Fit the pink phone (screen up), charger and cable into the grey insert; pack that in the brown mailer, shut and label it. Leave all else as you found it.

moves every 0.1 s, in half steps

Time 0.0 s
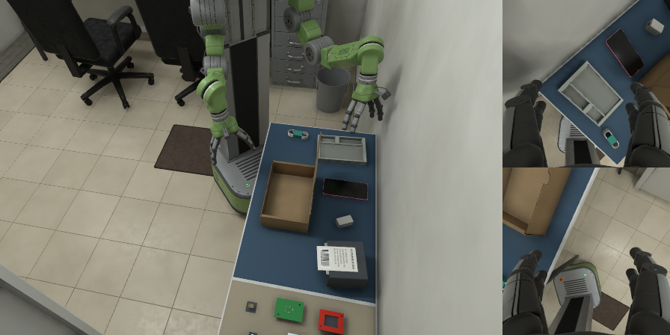C552 R477746464519596479405513473126t518426647i518574647m482574647r482426647e459717548 L595734482502594467419482444126t518574647i518426647m482426647r482574647e561712564

R496502502 L496500502
R496502500
R492504497498500502500
R485506494497502506500
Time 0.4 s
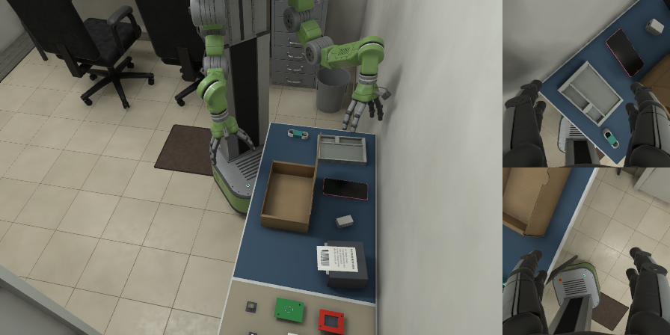C552 R476747463518596478405511473126t518426647i518574647m482574647r482426647e459717548 L595734482501595467419482444126t518574647i518426647m482426647r482574647e561712563

R478508488495502511500
R472508481492502515500
R463510476488502520500
R456510471487504524500
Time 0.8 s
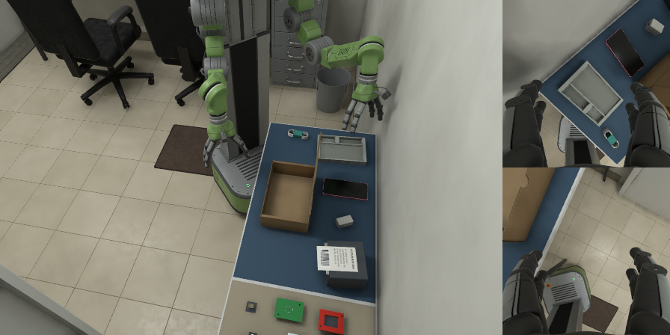C552 R470748459505596472403498474126t518426647i518574647m482574647r482426647e459718548 L595734482501595467419482444126t518574647i518426647m482426647r482574647e561712564

R452506466485504528500e501502488
R445502462482502532500e501500488
R441496459478502537500e501504490
R440488453475500541500e501504490
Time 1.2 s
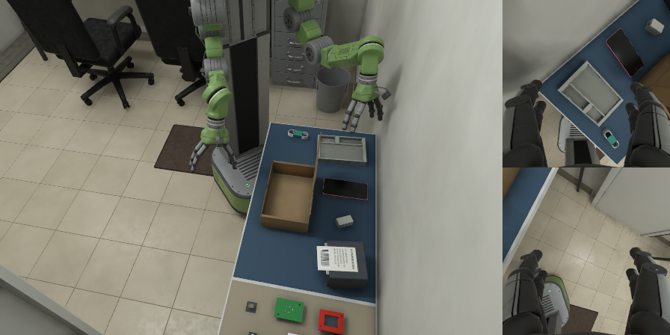C552 R458747449482590459407471478126t518426647i518574647m482574647r482426647e459719547 L595734482501595467419482444126t518574647i518426647m482426647r482574647e561712564

R441478447471498546500e503504490
R443466444470496548500e503506490
R451454441468492550500e503504490
R460440438464488553500
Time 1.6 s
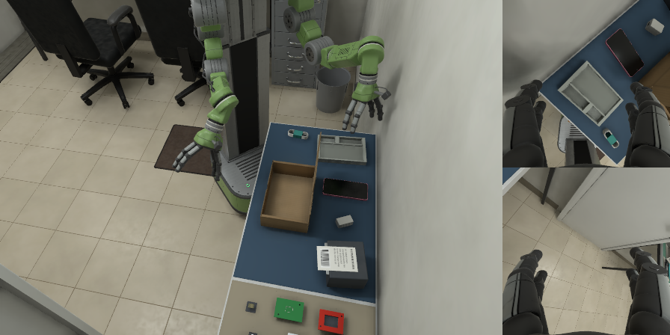C552 R447738437456567441424436485126t518426647i518574647m482574647r482426647e459720547 L595734482501595467419482444126t518574647i518426647m482426647r482574647e561712564

R476430438462484555500
R495418438461480559500
R517410442461474561500e505508487
R544406444461468561500e505506489
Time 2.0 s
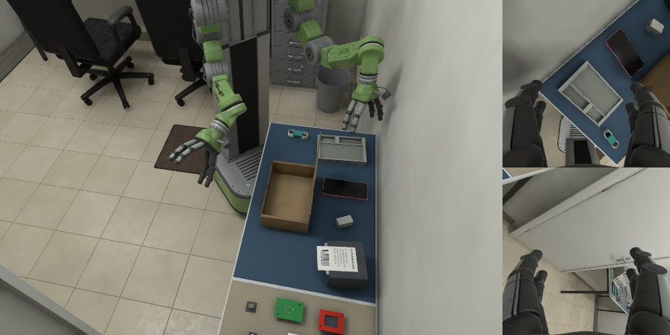C552 R447719423446527420460409497126t518426647i518574647m482574647r482426647e459722546 L595734482501595467419482444126t518574647i518426647m482426647r482574647e561712564

R573406451461462561500e505506487
R600412458461456561500e507508487
R617418468462450555500e506506485
R622426479462448539500e506506485
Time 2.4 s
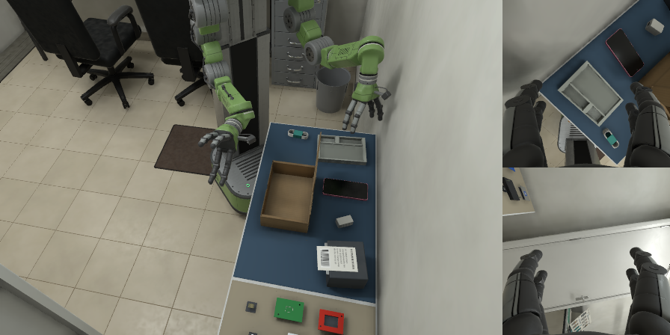C552 R470699414472485405497401516126t518426647i518574647m482574647r482426647e459723546 L595734482501595467419482444126t518574647i518426647m482426647r482574647e561712564

R616426490464444518500
R598422498468440498500
R577418505474436483500e507502477
R559424507483436474500e507494471
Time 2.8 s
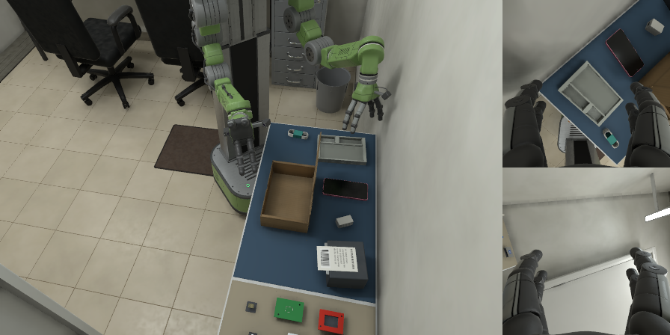C552 R492682413512464407482407533126t518426647i518574647m482574647r482426647e460724544 L595734482501595467419482444126t518574647i518426647m482426647r482574647e561712564

R549436508493438473500e506490467
R543450509503440473500e506488465 Le511500491
R537464508513442476500
R531474506519444478500e505486459
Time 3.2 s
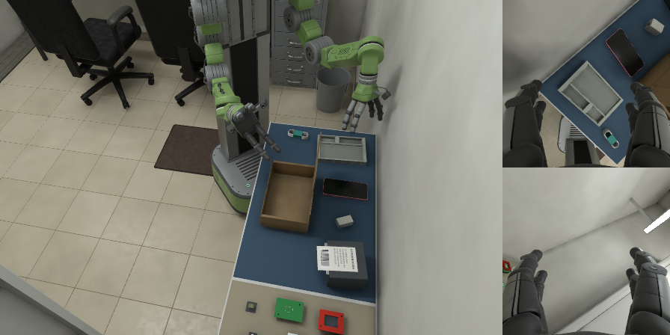C552 R503672415542463417454413516126t518426647i518574647m482574647r482426647e460721540 L595734482501595467419482444126t518574647i518426647m482426647r482574647e561712564

R523484509526448481500e503488459
R517496510533454486500e502482464 Le511500491
R509506511539460489500
R501516510543464493500e500482466 L496500502
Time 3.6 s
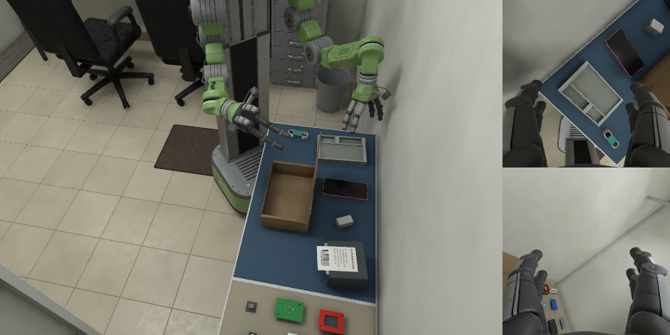C552 R508672417564477427446419478126t518426647i518574647m482574647r482426647e460718535 L595734482501595467419482444126t518574647i518426647m482426647r482574647e561712564

R495522511548470494500e497486462
R487528510550478498500e498482468 Le513500490
R479534511552484500500e497476472 Le511500491
R469538510554490500500
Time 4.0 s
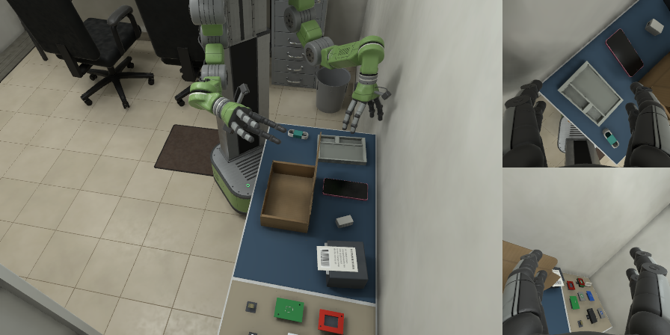C552 R505678419574501433450435443126t518426647i518574647m482574647r482426647e458714531 L595734482501594467419482444126t518574647i518426647m482426647r482574647e561713563

R461538511555496501500e497484472
R457540511553502504500e497488472
R451538510551508504500e497484476 Le511502491
R447536510549512504500
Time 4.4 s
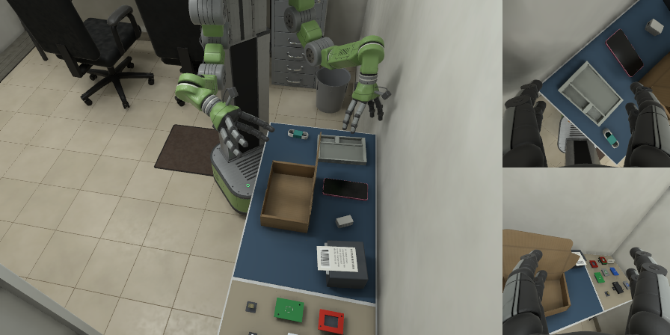C552 R497687421572527436449460424126t518426647i518574647m482574647r482426647e456711527 L595734482502594467419482444126t518574647i518426647m482426647r482574647e561713563

R443534511547514504500e498482480
R443532513543516503500e497486478
R443528511539520503500e498488480
R443526511537522506500e498486484 Le511500491
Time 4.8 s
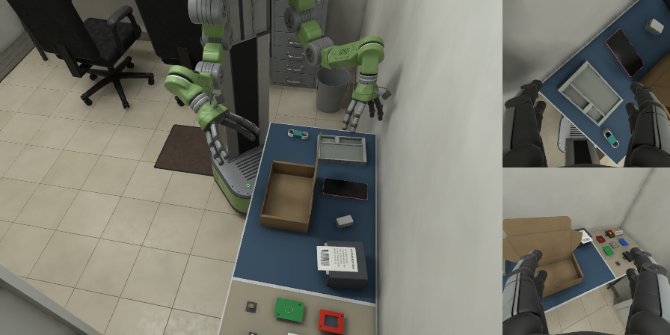C552 R485694424563548439439482423126t518426647i518574647m482574647r482426647e454708525 L595734482501595467419482444126t518574647i518426647m482426647r482574647e561713563

R445524513533520506500
R447520512529520505500e500488486
R451516512525520503500e500494486
R455512509521518504500e500494486
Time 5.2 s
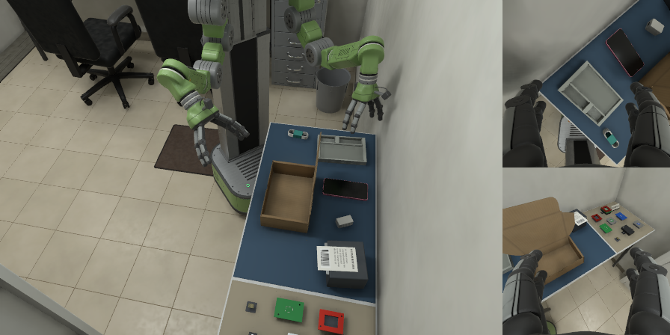C552 R475698426553561441429495430126t518426647i518574647m482574647r482426647e453706524 L595734482501595467419482444126t518574647i518426647m482426647r482574647e561713563

R461512509517516504500
R469510508512512503500
R475508507510510503500
R481504506506508501500
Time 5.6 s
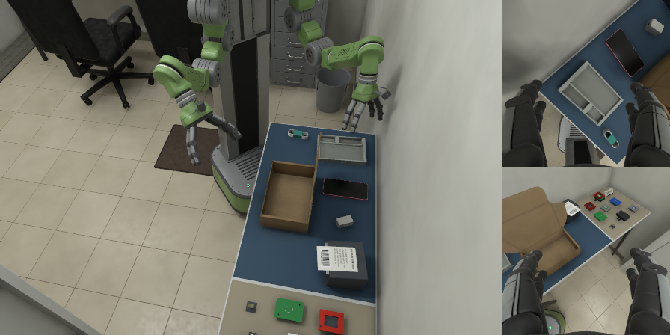C552 R469699428547568443423499437126t518426647i518574647m482574647r482426647e452704524 L595734482501595467419482444126t518574647i518426647m482426647r482574647e561713563

R488504503504504502500e505504489
hold
R496502500
hold
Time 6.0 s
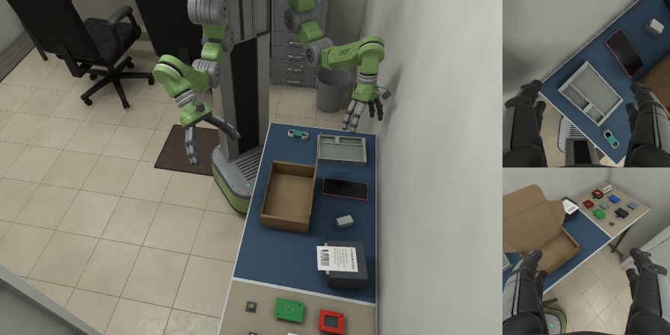C552 R468700428546569443422500437126t518426647i518574647m482574647r482426647e452704523 L595734482501595467419482444126t518574647i518426647m482426647r482574647e561714563

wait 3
R494502503
R492504503
hold
hold
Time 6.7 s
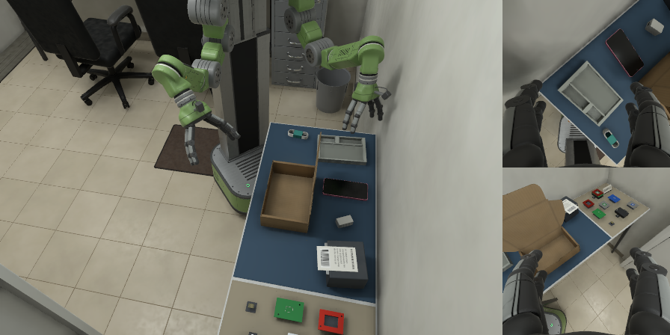C552 R468700428546569443422500437126t518426647i518574647m482574647r482426647e452704524 L595734482501595467419482444126t518574647i518426647m482426647r482574647e561714563

hold
L488506485504494500500t500495500i500505500m500505500r500495500
L480512468508488501500t500489500i500511500m500511500r500489500
L474518453512486501500t500488500i500512500m500512500r500488500
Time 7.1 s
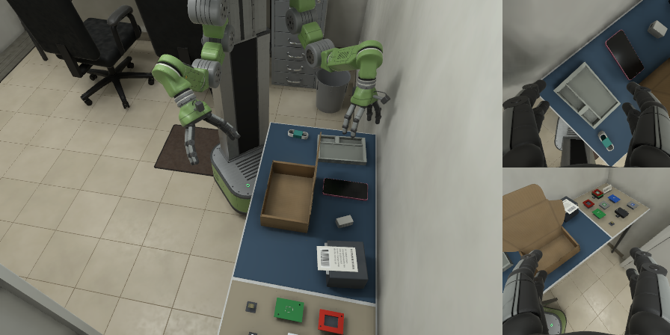C552 R468700428546569443422500437126t518426647i518574647m482574647r482426647e452704524 L593736478503596471423484438116t518566647i518434647m482434647r482566647e561713560

L469522447514484500500t500490500i500511500m500511500r500489500
L469522445514482500500t500493500i500511500m500511500r500489500
Re507502493 L469520445512480501500t500495500i500510500m500510500r500490500e505468439
L469520447512480501500t500495500i500504500m500504500r500496500
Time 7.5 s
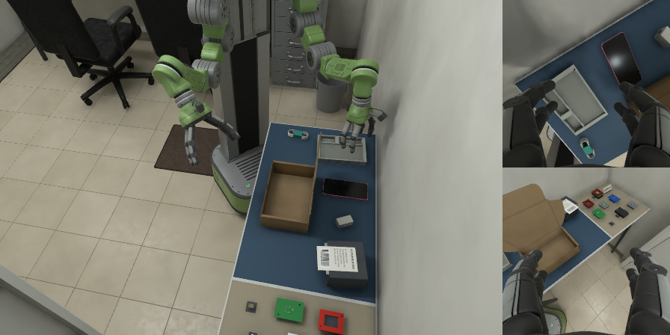C552 R468700428546569443422500437126t518426647i518574647m482574647r482426647e452704524 L587740466505598483432491427094t518557647i518447647m482447647r482553647e560707548

L467520448512480501500t500494500i500503500m500503500r500497500
L469520447512482501500t500497501i500512500m500512500r500488500
L471520447512482501500t500502500i500501500m500501500r500499500
L475518457510484501500t500499500i500499500m500499500r500501500
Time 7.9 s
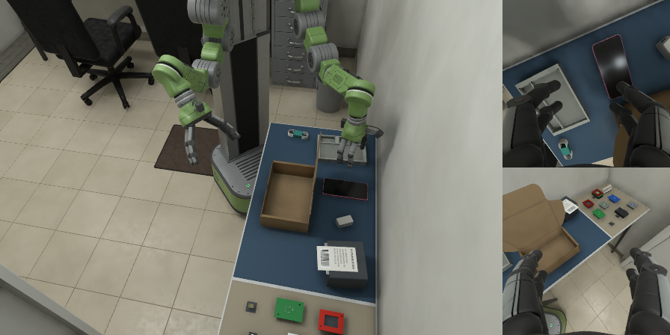C552 R468700428545569443422500437126t518426647i518574647m482574647r482426647e452704524 L581745454506600494443498418086t518554647i518452647m482452647r482548647e559700535

L480512468506488499500t500498499
L486506486502494500500
hold
hold
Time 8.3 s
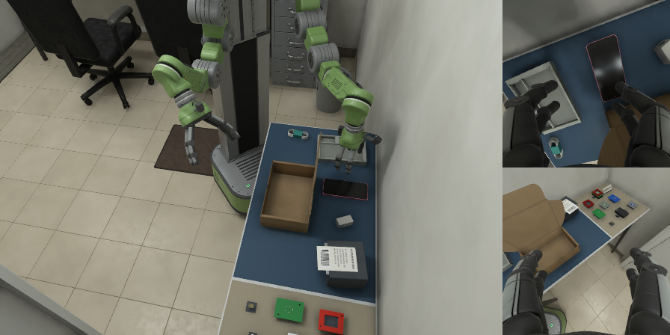C552 R468700428546569443422500437126t518426647i518574647m482574647r482426647e452704524 L579746451506600496446500416086t518551647i518449647m482449647r482551647e558696529

hold
L498500504
hold
hold
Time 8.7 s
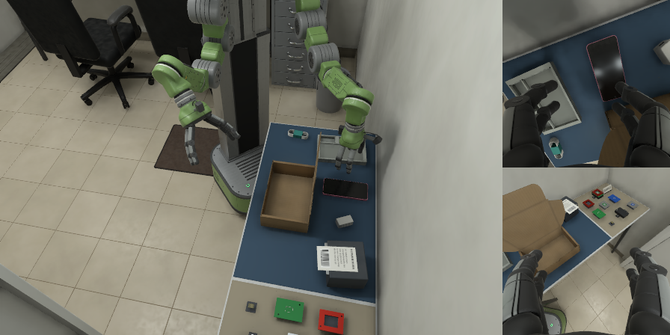C552 R468700428546569443422500437126t518426647i518574647m482574647r482426647e452704524 L579746451506600496446500416086t518551647i518449647m482449647r482551647e558696529

L495502505
hold
L497500504
hold
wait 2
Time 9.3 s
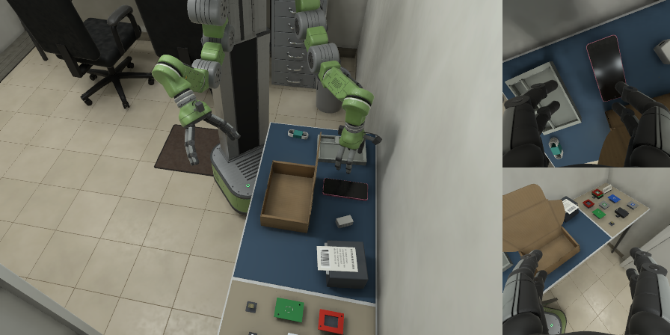C552 R468700428546569443422500437126t518426647i518574647m482574647r482426647e452704524 L579746451506600496446500416086t518551647i518449647m482449647r482551647e558696529

L499500506 B500501499
B500501497
L501500508500498500500 B500502496
L503498508 B500502495
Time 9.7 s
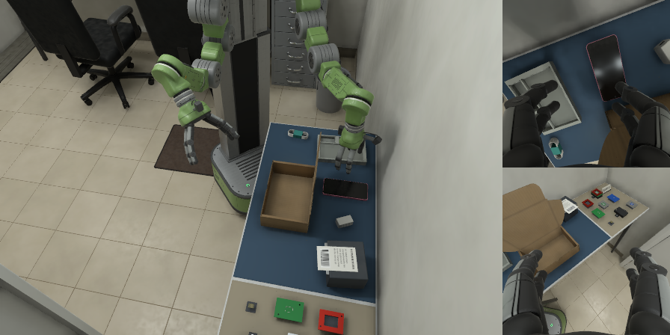C552 R467700428545569443422500438126t518426647i518574647m482574647r482426647e452704524 L579746451506600496446500416086t518551647i518449647m482449647r482551647e558697530

L503498510500498500500 B500503494
L503500510500496500500 B500503493
R494502503 L505500509 B500504492
L507498511500496500500 B500504491
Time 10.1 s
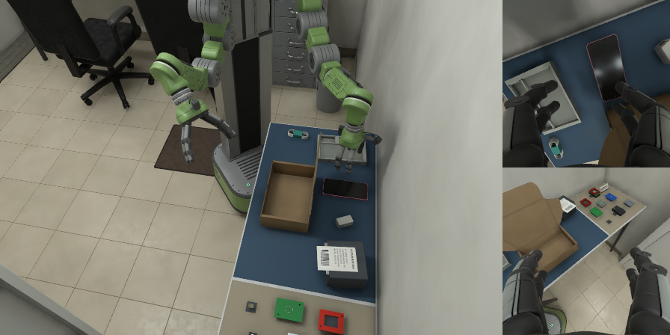C552 R464700430544569442420500440126t518426647i518574647m482574647r482426647e452704526 L579746451506600496446500416086t518551647i518449647m482449647r482551647e559697530

L510498513500496498500 B500505489
L510500513502496498500 B500506488
L512500513502494500500 B500506487
L514500514500494500500 B500506486
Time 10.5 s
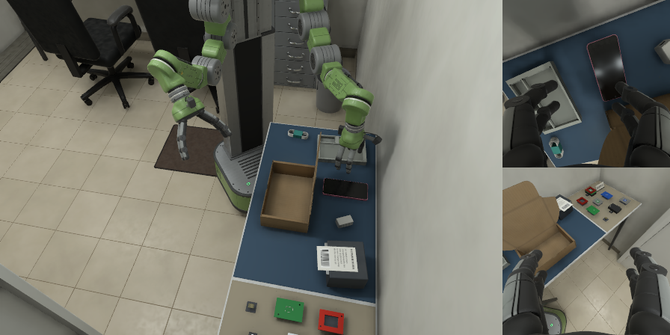C552 R461700433542569440418500443126t518426647i518574647m482574647r482426647e452704529 L579746451506600496446500416086t518551647i518449647m482449647r482551647e560698530

L514500514500494500500 B500507484
L512500517500494500500 B500508483
L516500518500494500500 B500508483
L518500518500492500500 B500508482
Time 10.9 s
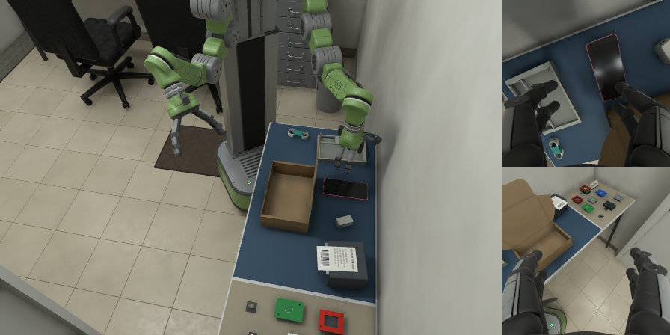C552 R456700436539569438415500447126t518426647i518574647m482574647r482426647e451704532 L579746451506600496446500416086t518551647i518449647m482449647r482551647e561699530

L518498516500492498500 B499509481
L516500518500492498500 B499510480
L519500520500492500500 B500510479
L521500520500492500500 B500510478
